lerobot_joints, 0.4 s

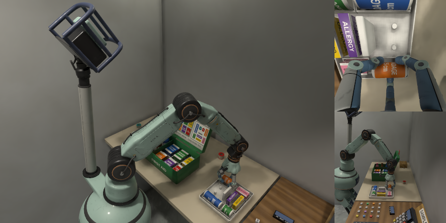R joints 29 39 91 2 49 -91, 432 -267 40, -12 2 -99, 50 87 -4, 37, tips 0 -25 145, 20 9 145, -28 16 146. Torso joints 277. Base. Camera -334 -660 962, 57 64 -51, 75 -67 -1
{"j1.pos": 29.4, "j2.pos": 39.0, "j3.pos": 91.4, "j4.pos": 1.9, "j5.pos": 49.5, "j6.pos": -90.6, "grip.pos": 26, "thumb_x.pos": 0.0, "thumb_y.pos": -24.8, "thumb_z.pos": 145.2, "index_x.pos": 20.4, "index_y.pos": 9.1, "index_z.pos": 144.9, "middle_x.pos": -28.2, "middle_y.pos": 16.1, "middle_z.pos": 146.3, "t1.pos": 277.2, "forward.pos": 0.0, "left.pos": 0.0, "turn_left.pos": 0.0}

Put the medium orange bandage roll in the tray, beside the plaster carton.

{"j1.pos": 29.4, "j2.pos": 40.1, "j3.pos": 90.9, "j4.pos": 1.9, "j5.pos": 48.8, "j6.pos": -90.6, "grip.pos": 16, "thumb_x.pos": 0.0, "thumb_y.pos": -23.1, "thumb_z.pos": 144.7, "index_x.pos": 15.7, "index_y.pos": 9.9, "index_z.pos": 142.9, "middle_x.pos": -20.5, "middle_y.pos": 11.0, "middle_z.pos": 143.9, "t1.pos": 277.2, "forward.pos": -0.1, "left.pos": 0.0, "turn_left.pos": 0.0}
